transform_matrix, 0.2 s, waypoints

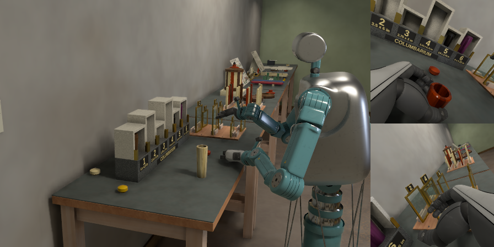R 559 -260 142, 93 1 -37, 1 -100 -1, 40, tips 15 20 125, 21 75 126, 4 75 126. L 428 -16 14, 20 -90 -38, -98 -21 0, 44, tips 15 -17 125, 21 -76 125, 4 -76 125. Base. Camera 89 1712 612, 31 -92 -25, -95 -32 1
right matrix: 0.372 0.013 0.928 0.559 0.000 -1.000 0.014 -0.260 0.928 -0.005 -0.372 0.142; gripper: 0.040; thumb: 0.015 0.020 0.125; index: 0.021 0.075 0.126; middle: 0.004 0.075 0.126
left matrix: 0.077 -0.977 0.200 0.428 -0.371 -0.214 -0.904 -0.016 0.926 -0.004 -0.378 0.014; gripper: 0.044; thumb: 0.015 -0.017 0.125; index: 0.021 -0.076 0.125; middle: 0.004 -0.076 0.125
base: 0.000 0.000 0.000

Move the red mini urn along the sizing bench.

right matrix: 0.373 0.013 0.928 0.559 0.000 -1.000 0.014 -0.260 0.928 -0.005 -0.372 0.142; gripper: 0.060; thumb: 0.015 0.009 0.124; index: 0.021 0.084 0.126; middle: 0.004 0.084 0.125
left matrix: 0.078 -0.977 0.200 0.427 -0.370 -0.214 -0.904 -0.016 0.926 -0.004 -0.378 0.014; gripper: 0.036; thumb: 0.015 -0.021 0.125; index: 0.021 -0.071 0.125; middle: 0.004 -0.071 0.125
